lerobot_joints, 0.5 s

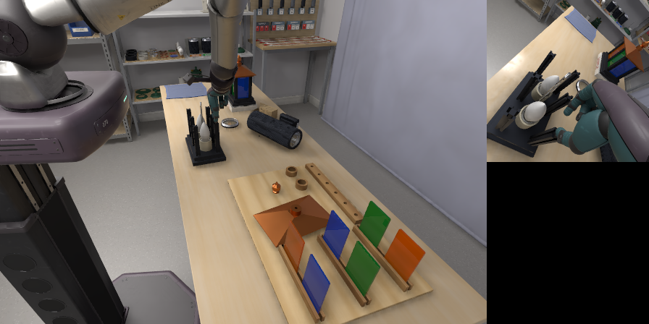R joints -9 71 45 99 -37 10 -42, 337 405 168, 0 0 -100, -21 98 0, 11, tips 16 29 124, 15 66 125, 7 43 74, -10 40 66, -21 39 60. Torso joints 843. Base. Camera 367 -487 578, 7 82 -56, 100 -8 1
{"j1.pos": -9.2, "j2.pos": 70.6, "j3.pos": 44.9, "j4.pos": 99.3, "j5.pos": -37.3, "j6.pos": 9.6, "j7.pos": -41.5, "grip.pos": 12, "thumb_x.pos": 15.8, "thumb_y.pos": 28.6, "thumb_z.pos": 123.7, "index_x.pos": 15.3, "index_y.pos": 66.1, "index_z.pos": 125.2, "middle_x.pos": 6.7, "middle_y.pos": 43.3, "middle_z.pos": 74.3, "ring_x.pos": -9.8, "ring_y.pos": 40.4, "ring_z.pos": 66.1, "little_x.pos": -21.0, "little_y.pos": 39.0, "little_z.pos": 59.7, "t1.pos": 842.9, "forward.pos": 0.0, "left.pos": 0.0, "turn_left.pos": 0.0}

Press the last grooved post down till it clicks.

{"j1.pos": -4.5, "j2.pos": 67.0, "j3.pos": 47.8, "j4.pos": 101.5, "j5.pos": -35.9, "j6.pos": 11.7, "j7.pos": -41.2, "grip.pos": 8, "thumb_x.pos": 14.8, "thumb_y.pos": 30.6, "thumb_z.pos": 124.7, "index_x.pos": 15.3, "index_y.pos": 62.1, "index_z.pos": 125.2, "middle_x.pos": 6.6, "middle_y.pos": 43.4, "middle_z.pos": 73.8, "ring_x.pos": -9.8, "ring_y.pos": 40.5, "ring_z.pos": 66.0, "little_x.pos": -20.7, "little_y.pos": 38.8, "little_z.pos": 59.7, "t1.pos": 841.6, "forward.pos": -0.1, "left.pos": 0.1, "turn_left.pos": 0.0}
